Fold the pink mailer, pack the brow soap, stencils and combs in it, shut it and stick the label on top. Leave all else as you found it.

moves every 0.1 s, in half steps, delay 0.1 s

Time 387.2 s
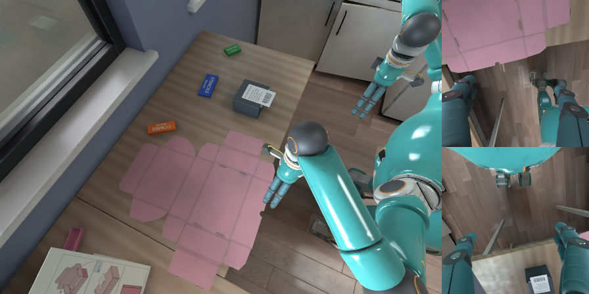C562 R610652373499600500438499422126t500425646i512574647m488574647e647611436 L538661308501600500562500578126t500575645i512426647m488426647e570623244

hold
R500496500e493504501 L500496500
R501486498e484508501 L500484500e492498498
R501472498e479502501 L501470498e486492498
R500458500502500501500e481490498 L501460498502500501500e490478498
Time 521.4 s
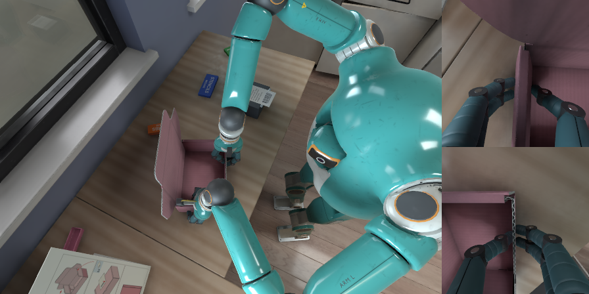C562 R496693340489599492599511504000t500492644i512506645m488505645e523577387 L471699297459591503501497600020t500531644i512494646m488494645e530648230

L502504505t500473489i500528485m500525487
Lt500481492i500525487m500523488
hold
L503502512i500525486
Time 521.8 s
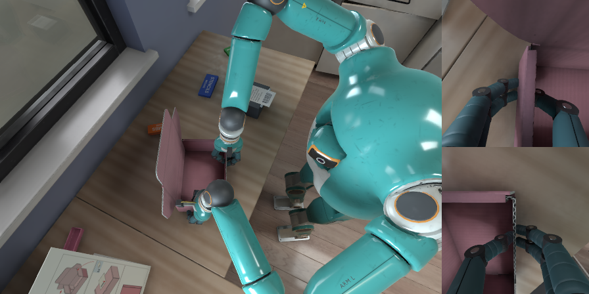C562 R496693340489599492599511504000t500492643i512506645m488505645e523577387 L470699296459591502500497600003t500520642i512500644m488499644e531648230

L503502512t500480492
Rt500524486i500481490m500482490 L503500512497504507500t500484494i500518490m500516492
R500514500t500518490i500485493m500486493 L507498510487504523500t500490497i500514493m500512495
R500512500t500514493i500489495m500490495 L507496508479506536500t500494498i500511494m500509496
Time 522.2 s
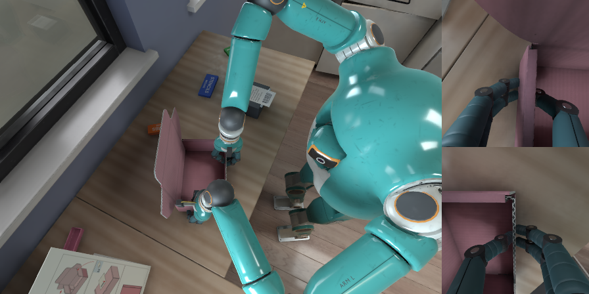C562 R496693340489599492599511504000t500492643i512506645m488505645e523577388 L470699296455589500501500600004t500521643i512501645m488500644e531648230

R500510500t500512495i500490496m500491496 L506498505474506541500t500496499i500510495m500507497
Rt500510496i500491497m500492497 L505500503480504537500t500498500
Rt500509496i500492497m500493497 L503502504490502526500t500499500i500511494m500504498
Rt500508497i500493498m500494498 L503506504496502518500m500503499
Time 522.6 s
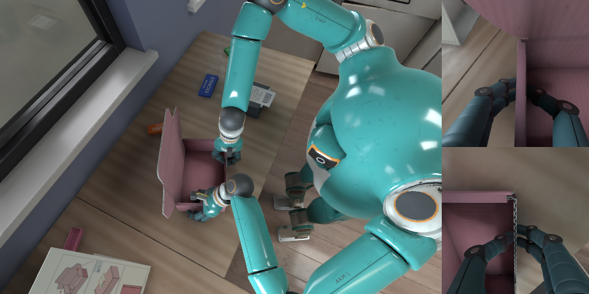C562 R497693340489599492599511504000t500491644i512507646m488506645e523577388 L471698296433573490502516599005t500524644i512500646m488502644e531651231

L501508503499504515500t500498500i500509495m500501500
Rt500507497m500495498 L501510503501504512500t500498500
Ri500493497 Lt500499500
hold
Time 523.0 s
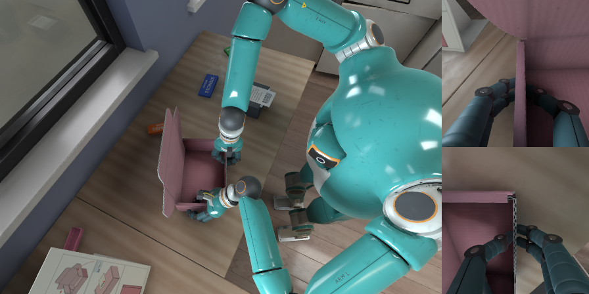C562 R496693340489599492599511504000t500491644i512507646m488506645e523577387 L471698296427567491502516599006t500524644i512500646m488501644e532652230

Ri500494498
Rt500507497i500495498 Li500508496
R500508500m500496499 L503510504499502506500t500501500i500505497m500499500e499498502
Rt500507498 L503514504498502510500t500502501i500504498e493488501
